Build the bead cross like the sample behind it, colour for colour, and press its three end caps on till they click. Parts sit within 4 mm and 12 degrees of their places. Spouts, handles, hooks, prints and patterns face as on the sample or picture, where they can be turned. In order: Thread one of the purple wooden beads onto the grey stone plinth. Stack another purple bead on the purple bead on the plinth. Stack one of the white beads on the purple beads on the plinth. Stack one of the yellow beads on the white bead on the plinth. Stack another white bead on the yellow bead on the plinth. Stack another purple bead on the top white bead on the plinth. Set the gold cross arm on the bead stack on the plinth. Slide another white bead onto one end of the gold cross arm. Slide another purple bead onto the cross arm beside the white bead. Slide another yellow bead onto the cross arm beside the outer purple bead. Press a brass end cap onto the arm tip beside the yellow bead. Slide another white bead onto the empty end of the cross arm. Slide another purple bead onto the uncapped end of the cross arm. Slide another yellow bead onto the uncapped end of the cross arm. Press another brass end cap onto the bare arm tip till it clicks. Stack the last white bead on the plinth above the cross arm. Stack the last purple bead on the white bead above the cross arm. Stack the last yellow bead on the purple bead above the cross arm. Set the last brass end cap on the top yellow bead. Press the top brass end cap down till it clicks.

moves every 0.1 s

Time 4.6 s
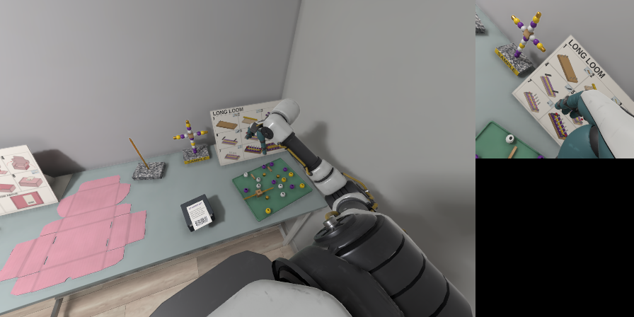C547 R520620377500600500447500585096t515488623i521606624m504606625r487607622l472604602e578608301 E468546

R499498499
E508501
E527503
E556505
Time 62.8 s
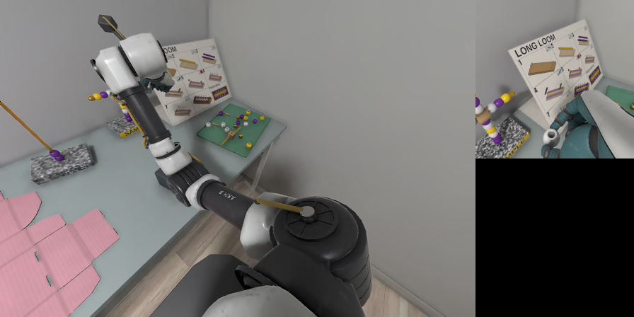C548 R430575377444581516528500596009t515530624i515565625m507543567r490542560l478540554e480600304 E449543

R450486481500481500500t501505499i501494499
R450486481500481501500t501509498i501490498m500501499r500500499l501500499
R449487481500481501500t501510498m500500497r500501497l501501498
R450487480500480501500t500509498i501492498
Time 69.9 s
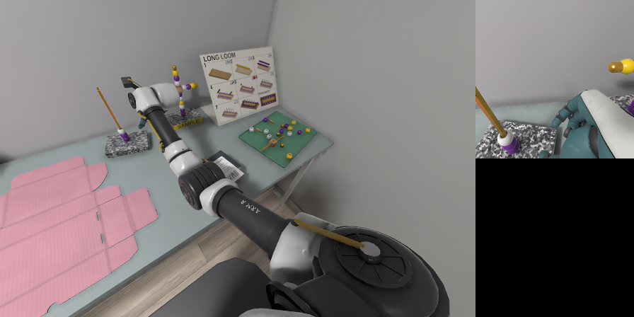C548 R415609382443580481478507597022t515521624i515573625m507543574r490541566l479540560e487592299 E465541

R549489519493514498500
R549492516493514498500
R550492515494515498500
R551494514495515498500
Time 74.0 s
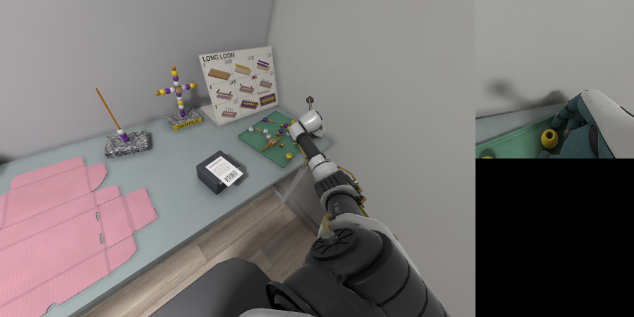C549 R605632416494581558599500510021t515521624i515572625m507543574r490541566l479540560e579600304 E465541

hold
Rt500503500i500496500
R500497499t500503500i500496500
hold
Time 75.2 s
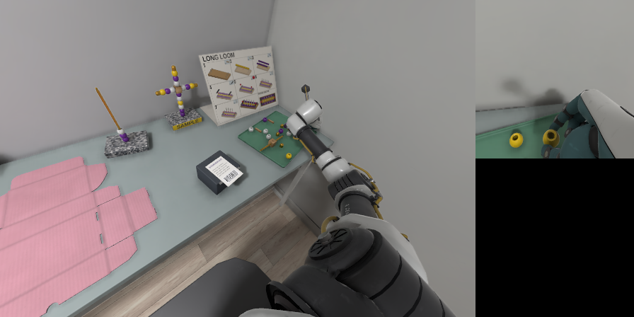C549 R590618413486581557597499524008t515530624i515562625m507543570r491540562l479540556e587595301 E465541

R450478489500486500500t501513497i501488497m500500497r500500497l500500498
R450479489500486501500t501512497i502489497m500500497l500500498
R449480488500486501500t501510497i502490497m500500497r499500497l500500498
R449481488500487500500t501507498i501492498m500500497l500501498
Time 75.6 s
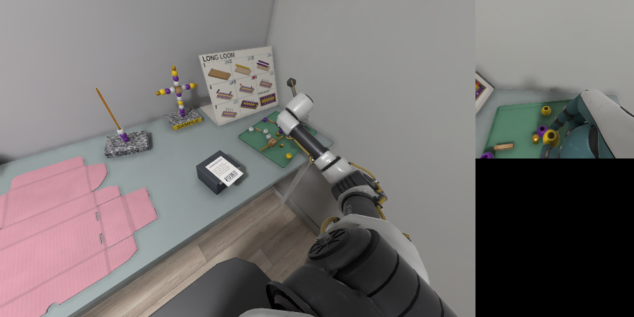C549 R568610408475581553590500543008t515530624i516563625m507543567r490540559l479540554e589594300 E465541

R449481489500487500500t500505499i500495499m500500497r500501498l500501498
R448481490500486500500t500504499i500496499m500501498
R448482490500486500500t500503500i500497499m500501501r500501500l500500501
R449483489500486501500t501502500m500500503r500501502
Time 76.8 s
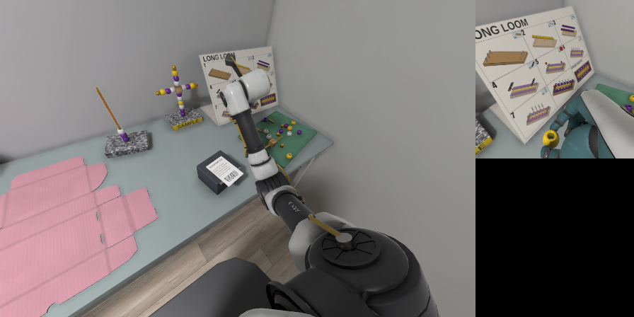C549 R500590395449581529550500587011t515528625i515565626m506544572r490540564l479540558e538611309 E465541

R448485489500487500500
R448485490501487500500
R448485490501486500500
R448485489500486500500m500500501
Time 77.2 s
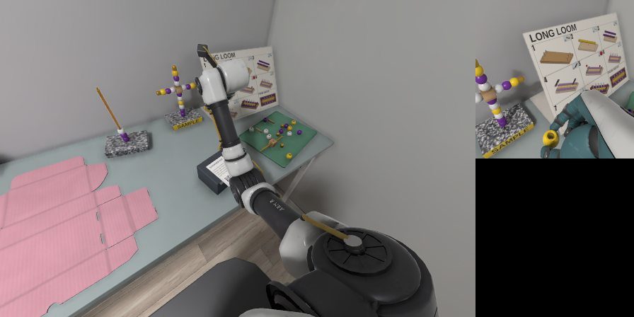C549 R478585391444581518531500595011t515528625i515565626m506543572r490540564l479540558e517607308 E465541

R448485489500487500500
R448486489500487501500
R447486489500487501500l500499501
R448486489500487500500
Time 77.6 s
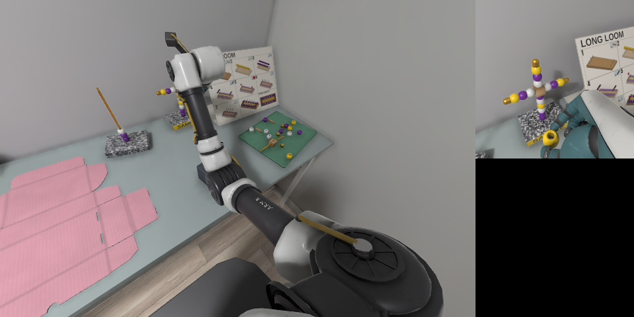C549 R455579386441581507512500599011t515528625i515565626m506543573r490540564l479539559e501600306 E465541

R448485489501487500500
R448485490501487500500
R447485489500486500500
R448485489500487501500
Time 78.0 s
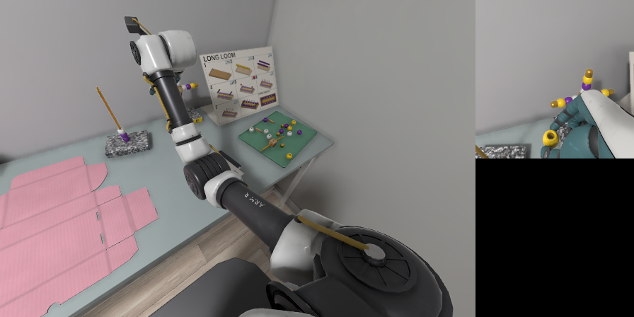C549 R432574381442581495491500600011t515528625i515565626m506543573r490540565l478539559e489589304 E465541

R449485489500487501500
R448485489500487501500
R450485490501488500500
R454486491501489500500
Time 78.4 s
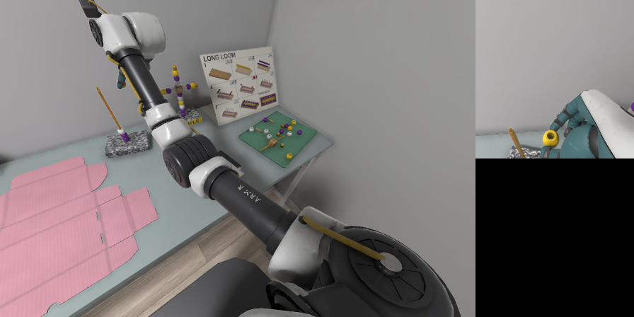C549 R410568377444581484472500596011t515528625i515565626m506543573r490540565l478539559e481574303 E465541

R465489492500491501500
R476492494500494501500
R489495497
R497497498
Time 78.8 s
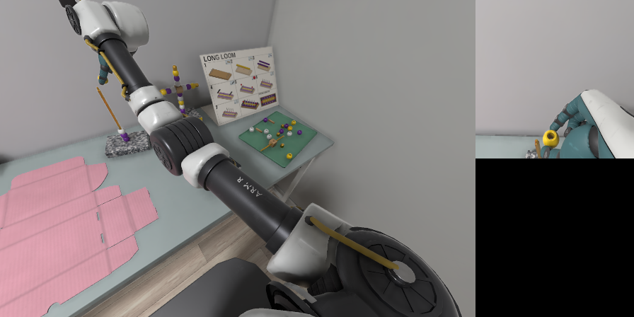C548 R401565375445581479465500594011t515528625i515565626m506543573r490540565l478539559e479562303 E465541

hold
hold
hold
hold
R492500495
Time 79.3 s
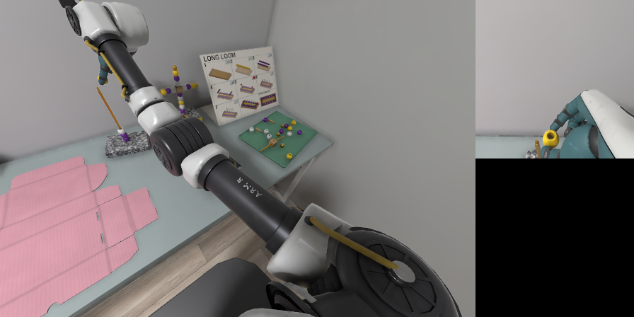C549 R401566375444580479465500594011t515528625i515565626m506543573r490540565l478539559e479562303 E465541

R484502492
R484505492
R490508494
R496510497
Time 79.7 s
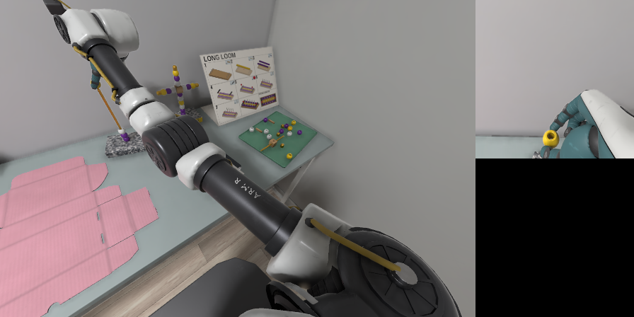C548 R395569373445581479465500594011t515528625i515565626m506543573r490540565l478539559e477560301 E465541

R499512498
R500520498
R500528498
R500536498
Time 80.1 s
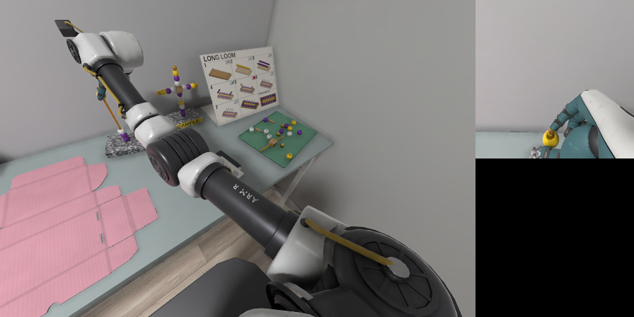C548 R395579373444580479465500594011t515528625i515565626m506543573r490540565l478539559e477567300 E465541

R500539498
R500542498
R500541498
R500540498
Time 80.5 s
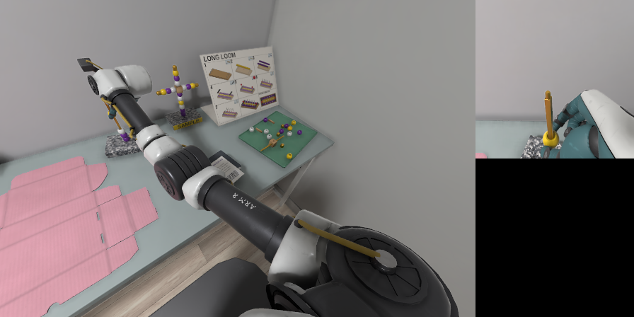C548 R394598373444580479465500594011t515528625i515565626m506543573r490540565l478539559e478578298 E465541

R500537498
R501528499
R501518499
R500508498
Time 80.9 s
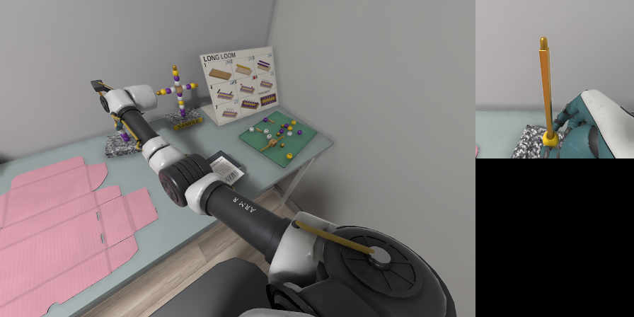C548 R395610373444580479465500594011t515528625i515565626m506543573r490540565l478539559e479583296 E465541

hold
R500498498
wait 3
R501498498
hold
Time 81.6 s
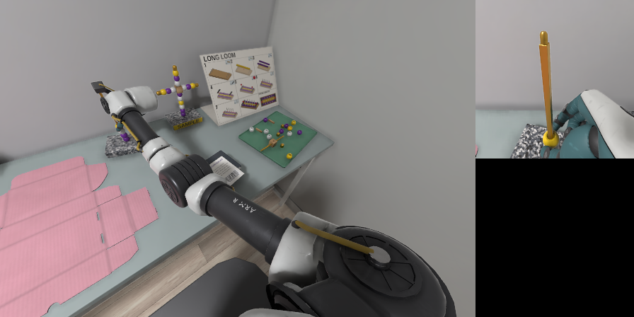C548 R395610373444580479465500594011t515528625i515565626m506543573r490540565l478539559e479583296 E465541

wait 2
Rt500500499i500499500
Rt500499500i500499500
Rt500498500i500502500
Rt500496501i500505500
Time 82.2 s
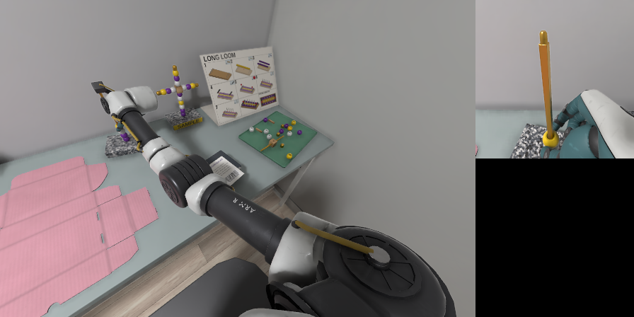C548 R395610373444580479465500594012t515527625i515565626m506543573r490540565l478539559e479583296 E465541

Rt500492500i500509500
Rt500494500r500500501
Rm500500501
Ri500501500
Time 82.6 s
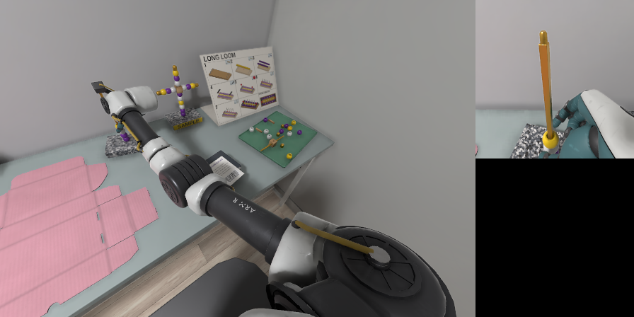C548 R395610373444580479465500594023t515521625i515573626m506544573r490540565l478539559e479583296 E465541

hold
hold
R506496501
R516493504
R527490509499502499500r500500501
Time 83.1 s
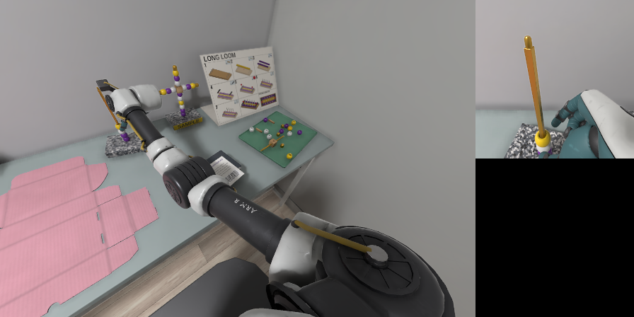C548 R399609375444581479466500594023t515520625i515573626m506543574r490540565l478539559e480585297 E465541

R537488515496506499500
R543486519494511499500
R547487520492515498500
R549489518492516498500t500501500
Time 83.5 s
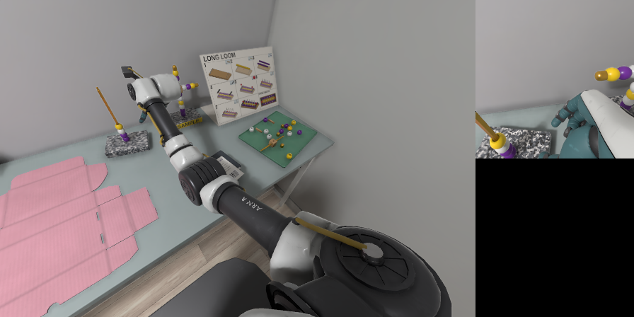C549 R418603383442580482483510598023t515520625i515573626m506543574r490540566l478539559e487590301 E465541

R551491517492517498500
R552494515492518497500
R553494513493517497500
R554496511494517498500
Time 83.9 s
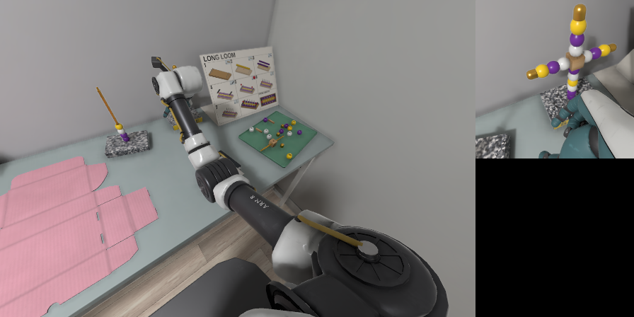C549 R441602390441580488509521597022t515521625i515573626m506543574r490540566l478539559e495595305 E465541

R554497510494518498500
R554499509495518497500
R554500508496517497500
R555501507496517497500
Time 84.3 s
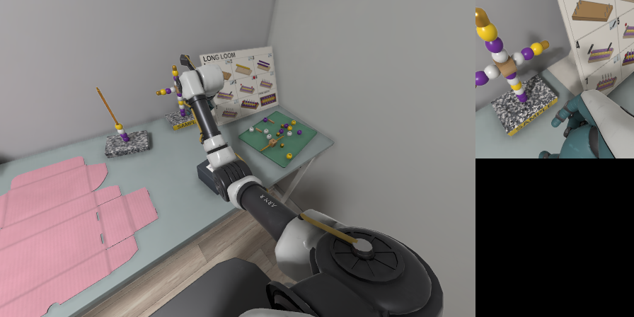C549 R465602395442581498536527589022t515521625i515573626m506543574r490540566l478539559e506599309 E465541

R555501506497517497500
R554502505498517497500
R553504504498517497500
R554504503499517496500
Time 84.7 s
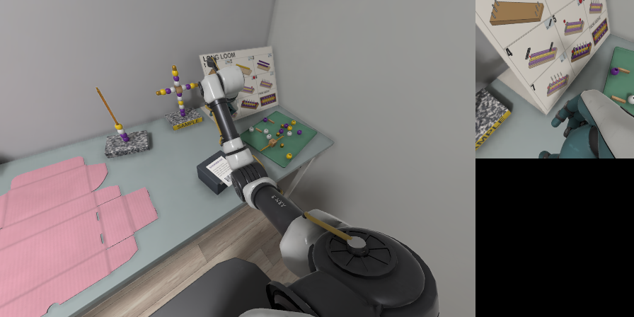C549 R489604398447584510559528576022t515521625i515573626m506543574r490540566l478539559e518604311 E465541

R553505503499516496500
R553506502500516496500
R553506502501516496500
R554507502502516496500
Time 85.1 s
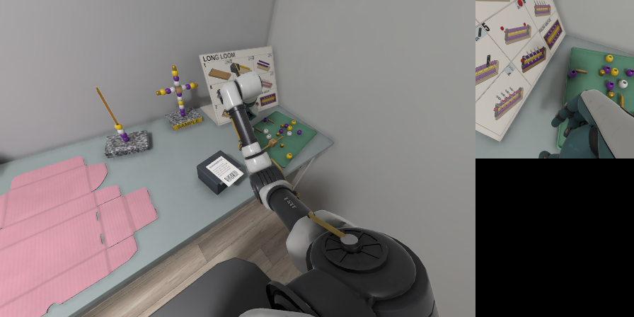C549 R512608400455587523577524560022t515521625i515573626m506543574r490540566l478539559e532607311 E465541

R553507502503516496500
R552508501503515496500
R552509501504514496500
R552510501504514496500
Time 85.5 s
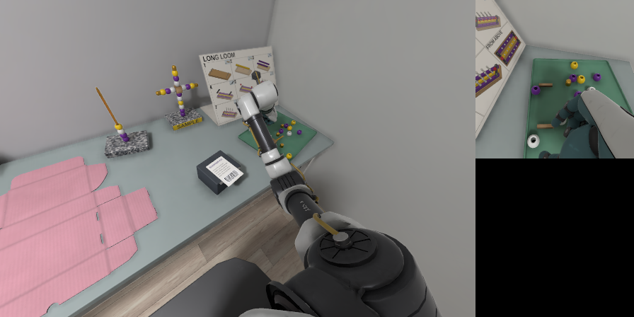C549 R536612402467587536589516542022t515521625i515573626m506543574r490540566l478539559e549609309 E465541

R553511501505514496500
R552511501506514495500
R552512502506513495500
R551513502506512495500
